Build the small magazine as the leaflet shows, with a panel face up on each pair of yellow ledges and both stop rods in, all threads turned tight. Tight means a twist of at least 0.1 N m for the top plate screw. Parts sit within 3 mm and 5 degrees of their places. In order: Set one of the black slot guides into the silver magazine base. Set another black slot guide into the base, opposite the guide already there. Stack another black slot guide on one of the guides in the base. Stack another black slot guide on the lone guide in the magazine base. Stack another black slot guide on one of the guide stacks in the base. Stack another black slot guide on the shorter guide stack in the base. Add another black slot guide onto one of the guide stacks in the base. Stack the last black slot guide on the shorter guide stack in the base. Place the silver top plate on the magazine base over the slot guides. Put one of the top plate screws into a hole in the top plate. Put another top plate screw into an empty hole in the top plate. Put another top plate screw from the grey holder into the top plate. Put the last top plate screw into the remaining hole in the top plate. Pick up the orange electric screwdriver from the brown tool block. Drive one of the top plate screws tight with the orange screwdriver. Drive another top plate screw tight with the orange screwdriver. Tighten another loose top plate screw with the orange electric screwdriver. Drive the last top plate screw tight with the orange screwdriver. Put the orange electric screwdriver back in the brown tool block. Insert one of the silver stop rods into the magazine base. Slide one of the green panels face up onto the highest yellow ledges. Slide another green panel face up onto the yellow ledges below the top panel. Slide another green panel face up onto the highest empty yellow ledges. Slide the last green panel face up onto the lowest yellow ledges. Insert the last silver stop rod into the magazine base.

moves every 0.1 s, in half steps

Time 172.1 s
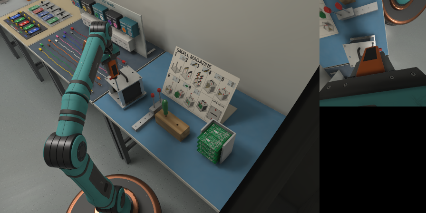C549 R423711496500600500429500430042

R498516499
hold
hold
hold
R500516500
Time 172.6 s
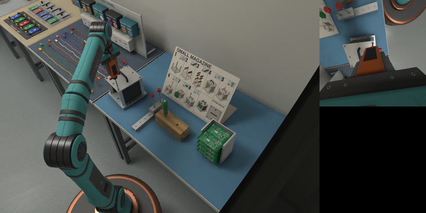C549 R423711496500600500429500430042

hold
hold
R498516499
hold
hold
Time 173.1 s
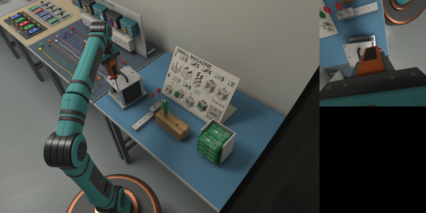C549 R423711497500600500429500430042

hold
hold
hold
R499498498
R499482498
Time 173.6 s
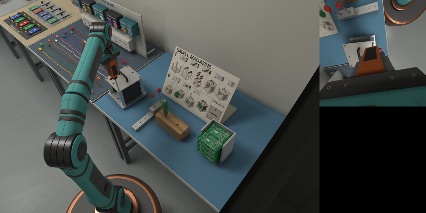C549 R423711496500600500430500429042

R503464495
R511452489
R539462469
R566484445
R595512421
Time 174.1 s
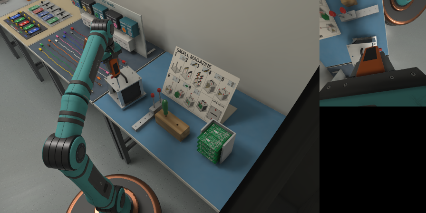C549 R428707493499600501429500430042

R610534407
R608532383
R601528366
R590522356
R588520355
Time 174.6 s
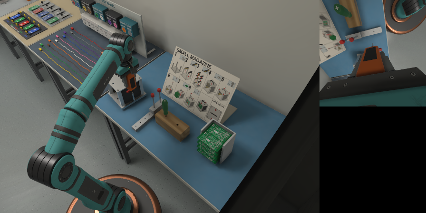C549 R449714471499600501429500430042

R599518364
R616520383
R636520412
R652520439
R661520468
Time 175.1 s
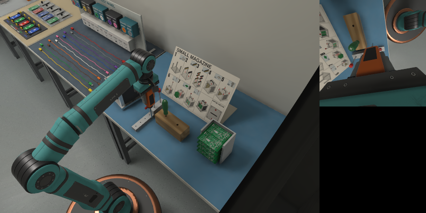C549 R473718448499600501429500430042

R662522486
R641528494
R611530498
R567534497
R532532498
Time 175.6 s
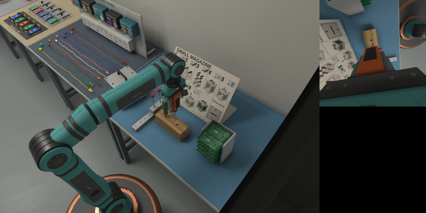C549 R499724447499600500429499430042

R508524498
hold
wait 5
R498496501
hold
hold
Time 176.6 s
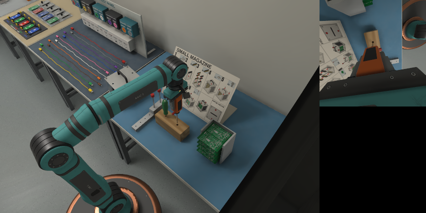C549 R502728447500600500429500430042

R498506499
R497516497
R497528497
R497532497
R498544499
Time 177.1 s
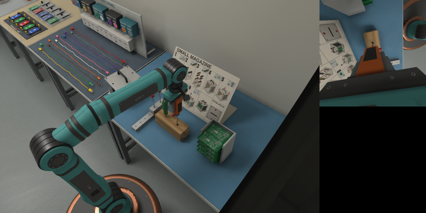C549 R502733447500600500429500430042

R498554499
R498560499
R498556499
R498544499
R498532499
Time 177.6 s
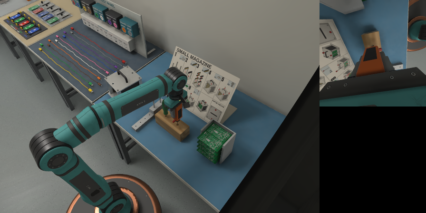C549 R502744447500600500429500430042

R498518499
hold
hold
hold
R498498501500500500518
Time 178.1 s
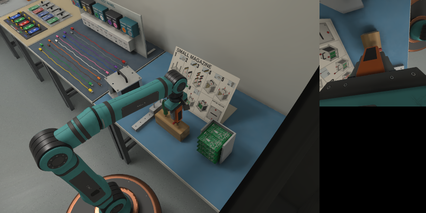C549 R502747446500600500429500430042

hold
hold
hold
R498492499
R498478499
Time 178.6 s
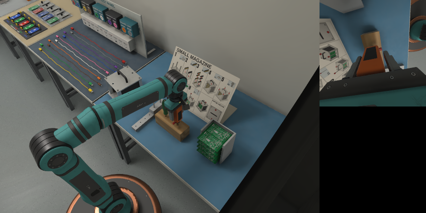C549 R502747447500600500429500430060

R498448499
R499414498
R495390505500496500500
R489384520500490500500
R476400543500478500500
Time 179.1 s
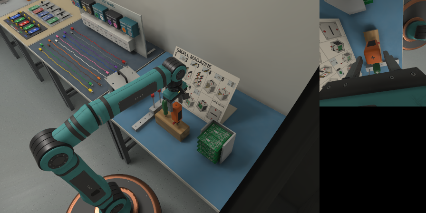C549 R501728448500600500431500428060

R463424572500462500500
R451464596500446500489
R444506610500432500500
R441540615500422500479
R442560617501416502500
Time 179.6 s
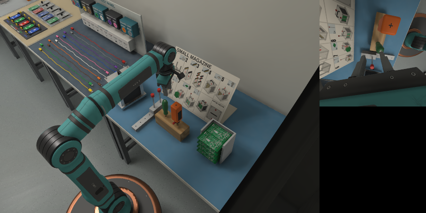C549 R491725469500600499468500405039

R439558615501418502500
R441542613502428501500
R449530596502444499500
R462524574502460499500
R475530546500476500500
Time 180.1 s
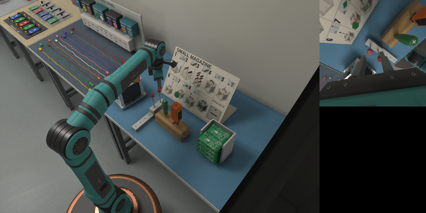C549 R481734490501600500512499401039

R487534522
R495530505
R499518498
R499508498
hold
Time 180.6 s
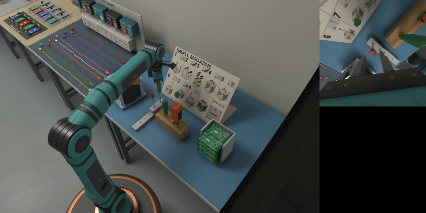C549 R480739491500600499515499401039

hold
hold
R499514498
R499532498
R499544498
R499542498
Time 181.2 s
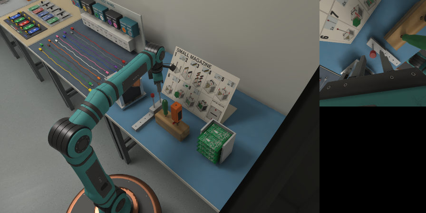C549 R480743492500600500515499401039

R499526498
R498512499502500499461
hold
hold
R499498498
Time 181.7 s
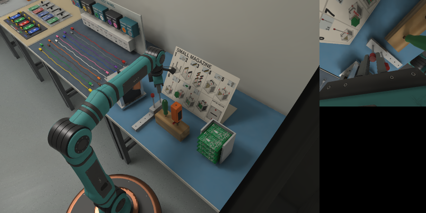C549 R480747492500600500515500401019

R499496498
R499482498
R499462498
R499432498
R498410499
R491400506
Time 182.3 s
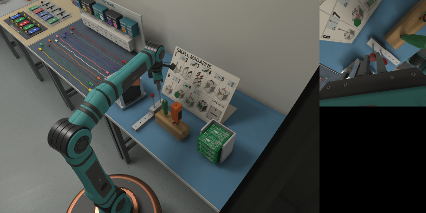C549 R480740492500600500515500401019

R481400515
R461404539
R437406560
R420410579
R408414589
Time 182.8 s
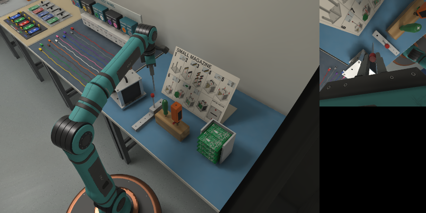C549 R471718500501600500514500401019

R403418594
R402424598501498502500
R398440601
R398462601
R408490589
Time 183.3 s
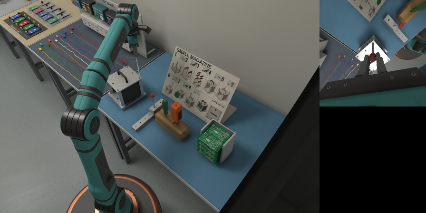C549 R451704521500600500515500401019

R424510572
R452526544
R475530523
R493524506
hold
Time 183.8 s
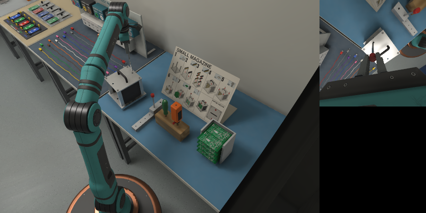C549 R440708531500600500515500401019

hold
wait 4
R503496495
hold
hold
hold
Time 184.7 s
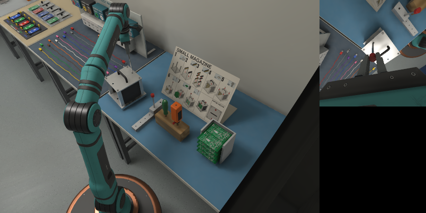C549 R441709531500600500515500401019

hold
R498502494
R497506490
R497510490
R500514492
R501520496
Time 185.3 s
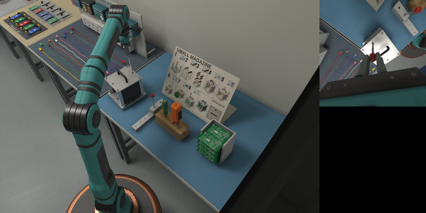C549 R440711530500600500515500401019

R501528498
R499544498
R499564496
R499584496
R501592496
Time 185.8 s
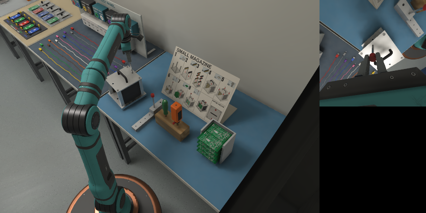C549 R440724530500600500515500401019

R501594496
R499590496
R499572496
R499550496
R501532496
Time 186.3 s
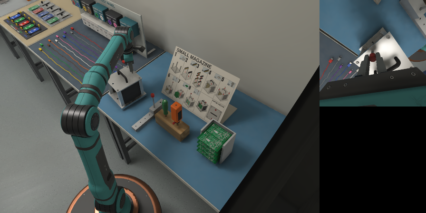C549 R440740530500600500515500401019

R501524496
R501520498
R499518498
R499510498
hold
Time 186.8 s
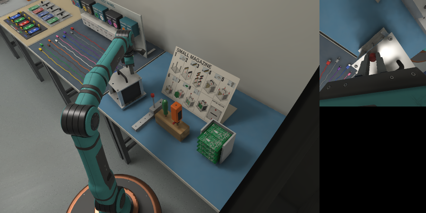C549 R440745530500600500515500401019

hold
hold
R501498498500500500519
hold
hold
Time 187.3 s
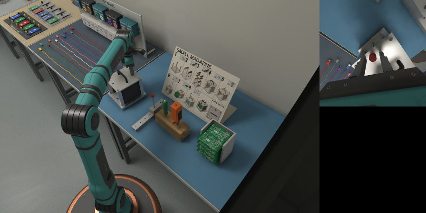C549 R441745530500600500515500401038

hold
R499494496
R499482496
R499466496
R499438498
R501416498
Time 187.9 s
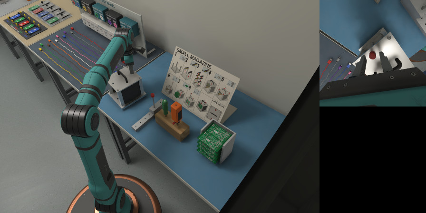C549 R440742530500600500515500401038

R501418498
R501434496
R499462498
hold
hold
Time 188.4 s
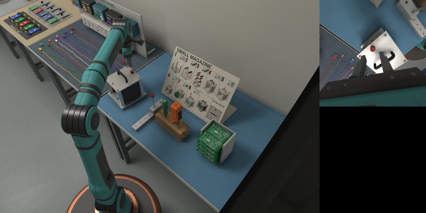C549 R440729530500600500515500401038

hold
R501498496
hold
B497500500
B489500500
R499496496 B476499500
B462499500
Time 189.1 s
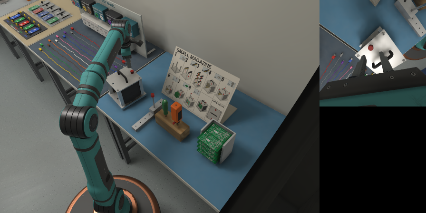C549 R439729529500600500515500401038

B451499500
B442499500
B435498501
B431498501
B430498500
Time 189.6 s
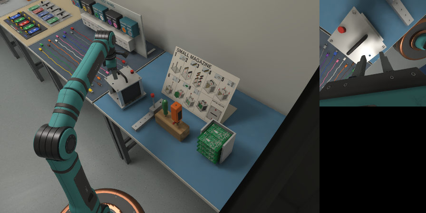C549 R422729506500600500515500401038

B433498500
B437498500
B444499501
B453499500
B465499500
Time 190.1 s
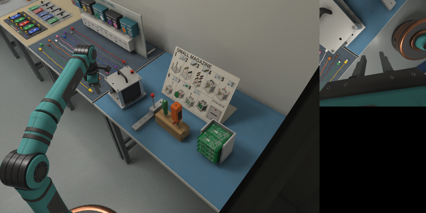C549 R402728479500600500516500401038

B478499500
hold
hold
hold
hold
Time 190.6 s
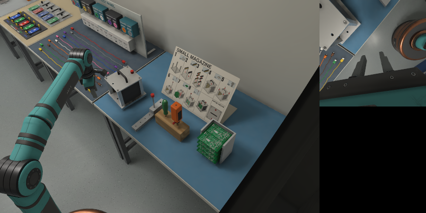C549 R399729475500600500516500401038

hold
hold
hold
R511500495502506499500
R523504492505516497500
R547512483511534493500
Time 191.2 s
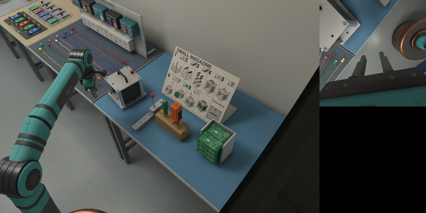C549 R400729475501600501513501401038

R570520475516550490500
R595528469522566488500
R610532463527578487500
R620532460532584487500
R624530459534584487500
